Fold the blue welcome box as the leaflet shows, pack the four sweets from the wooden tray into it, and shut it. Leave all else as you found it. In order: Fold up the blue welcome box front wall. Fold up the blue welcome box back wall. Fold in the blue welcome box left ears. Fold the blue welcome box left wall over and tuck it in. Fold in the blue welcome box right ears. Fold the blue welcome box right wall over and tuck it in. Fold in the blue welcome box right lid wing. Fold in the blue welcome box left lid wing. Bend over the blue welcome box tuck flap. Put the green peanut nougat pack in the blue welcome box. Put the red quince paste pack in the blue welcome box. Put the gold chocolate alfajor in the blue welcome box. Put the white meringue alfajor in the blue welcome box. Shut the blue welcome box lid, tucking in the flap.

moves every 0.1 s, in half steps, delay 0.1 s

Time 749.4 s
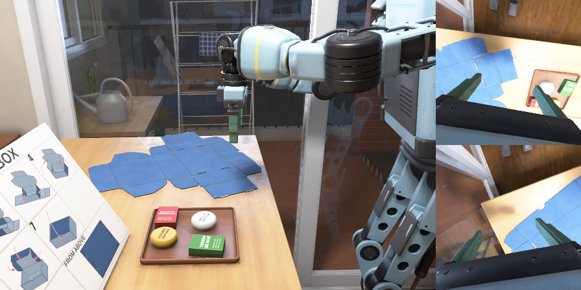C521 R522603574500600500490500401110e594572578 L513583481500600500490500401110e562527422

hold
B501501499
B502505498
B505511496
B507516493
B510521491
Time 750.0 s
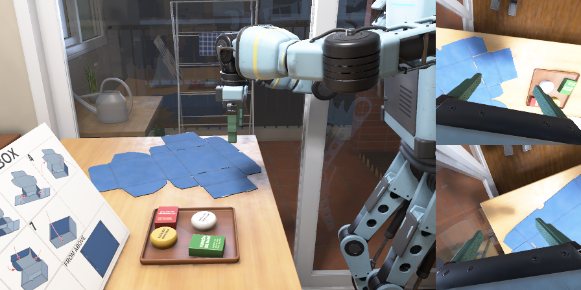C521 R521603572500600500489500401110e593572575 L511583479500600500489500401110e559527419

B512525490
B514529488
B515532486
B516534485
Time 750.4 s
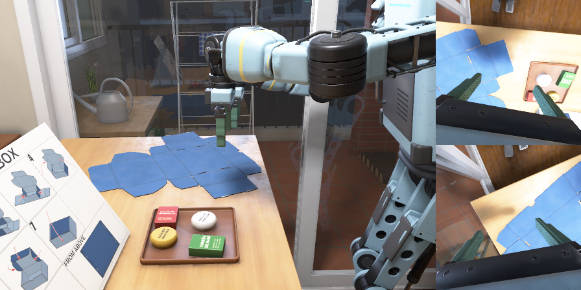C521 R516603566500600500486500401110e588572566 L503583473500600500486500401110e549527411

B516535485
B517536485
B517536485
B517535485
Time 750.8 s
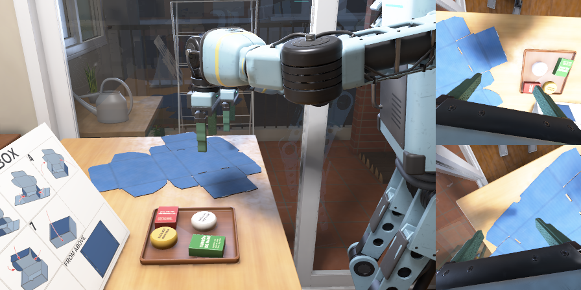C521 R510603557500600500481500402110e582572554 L493583465500600500481500402110e535527401

B516533486
B515531487
B513528488
B511525489
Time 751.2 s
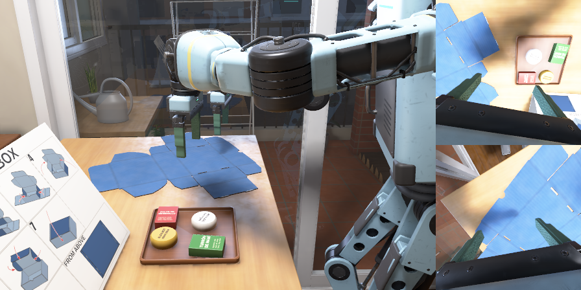C521 R503603549500600500477500403110e575572543 L482584458500600500477500403110e523527392

B510520491
B508516493
B505510496
B502505498
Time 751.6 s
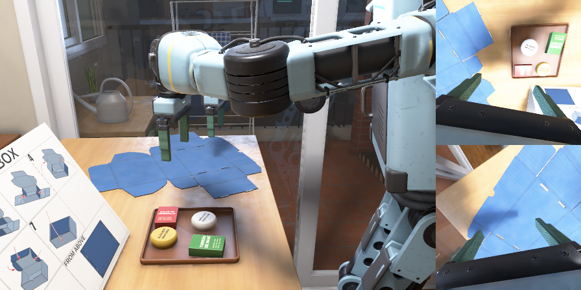C521 R499603545500600500474500403110e572572538 L476584454500600500474500403110e516527388

hold
hold
hold
hold
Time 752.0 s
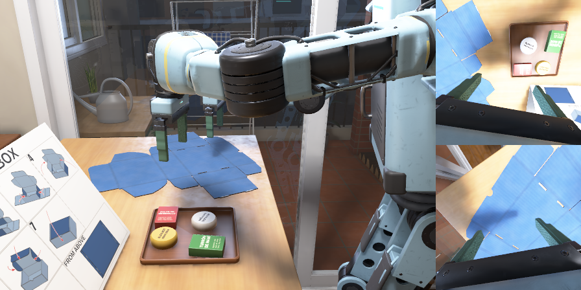C521 R499603545500600500474500403110e572571538 L476583454500600500474500403110e516527388

hold
R502512500500500498500 L502512500500500498500e498524502
R506536500500500496500e498534500 L504536500500500496500e494568500
R506556500e499558518 L506560500498500494500e488604499
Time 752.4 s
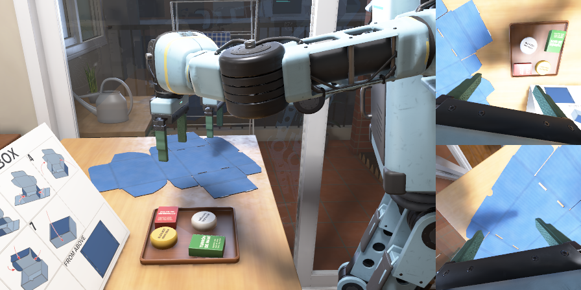C521 R500605545501600500474500403110e572574538 L476585454501600500474500403110e515533388

R500556500e500562558 L502560500e486612499
R494540502e498548580 L498542502500500502500e490602501
R496528502e496538573 L498530500500500504500e492590503
R494514500498500504500e490536553 L498518500500500504500e492580507
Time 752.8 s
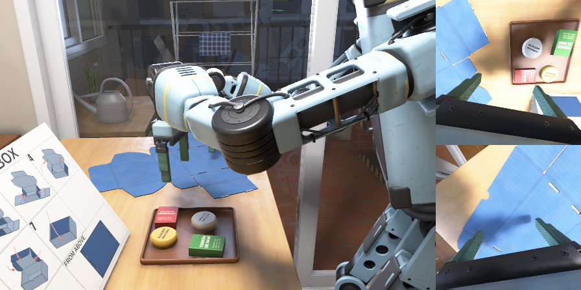C521 R500617545503600500474501403110e572586551 L477598454503600500474500403110e513556389

R492498501e488524533 L496500500500500504500e495560510
R494490500500500504500e493506515 L496490502e499528510
hold
R502502500 L500504500500500500500
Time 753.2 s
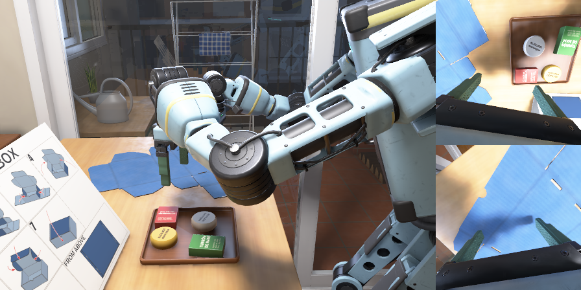C521 R499617545499600500474500403110e570589556 L476597454500600500475500403110e512564390

hold
hold
Le495488492
Le489468485
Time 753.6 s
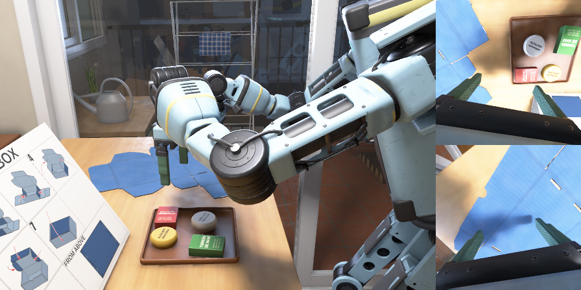C521 R499617545500600500474500403110e570589556 L476598454500600500474500403110e512563390

Le486456479
Le487452481
L500500500e487452483
Le487452487
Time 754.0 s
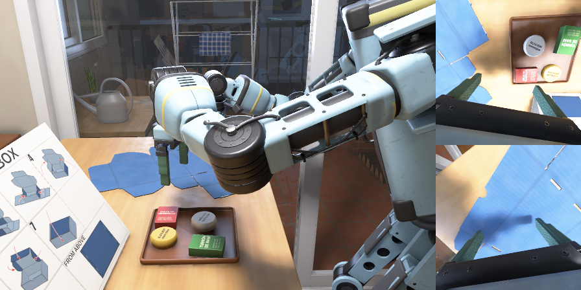C521 R499617545500600500474500403110e570589556 L476598454500600500474500403110e509553386

Le489452487
Le491450491
L500500498e493450492
Le494450494
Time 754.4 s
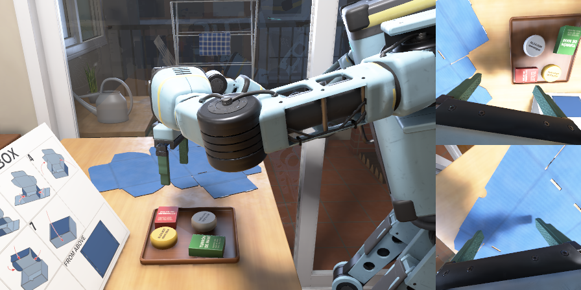C521 R499617545500600500474500403110e570589556 L476598454500600500474500403110e507542384

Le494452498
Le494458500
L498498500
hold
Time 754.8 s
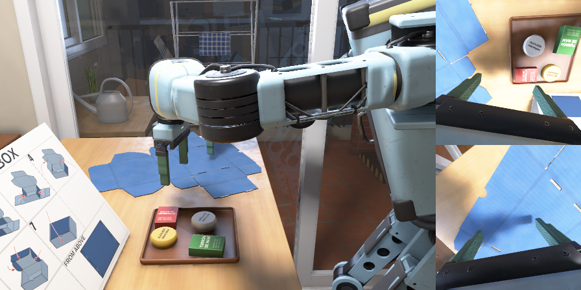C521 R499617545500600500474500403110e570589556 L476598454500600500474500403110e506534384

hold
hold
R512498495500484498460e507496515 L519510517500514500500
R525494490500466498460e517494533 L543522537500532500500
